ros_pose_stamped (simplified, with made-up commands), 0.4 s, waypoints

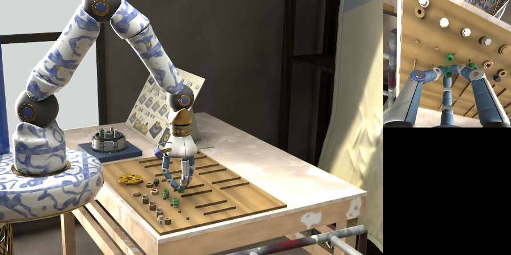R 441 -57 75, 1 0 -100, -11 99 0, 13, tips 0 -12 147, 13 7 147, -14 8 146. Base. Camera 144 -1590 708, 20 94 -29, 98 -21 1
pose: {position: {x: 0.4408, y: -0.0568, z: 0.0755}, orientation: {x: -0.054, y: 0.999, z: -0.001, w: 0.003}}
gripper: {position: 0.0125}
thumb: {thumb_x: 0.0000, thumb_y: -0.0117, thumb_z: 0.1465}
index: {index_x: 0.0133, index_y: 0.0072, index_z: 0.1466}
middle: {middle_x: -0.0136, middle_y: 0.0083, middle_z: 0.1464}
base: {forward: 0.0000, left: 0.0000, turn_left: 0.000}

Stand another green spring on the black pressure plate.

pose: {position: {x: 0.4131, y: 0.0442, z: 0.0882}, orientation: {x: -0.098, y: 0.995, z: 0.004, w: 0.001}}
gripper: {position: 0.0000}
thumb: {thumb_x: 0.0000, thumb_y: -0.0068, thumb_z: 0.1443}
index: {index_x: 0.0053, index_y: 0.0042, index_z: 0.1426}
middle: {middle_x: -0.0064, middle_y: 0.0039, middle_z: 0.1426}
base: {forward: -0.0001, left: 0.0000, turn_left: 0.000}
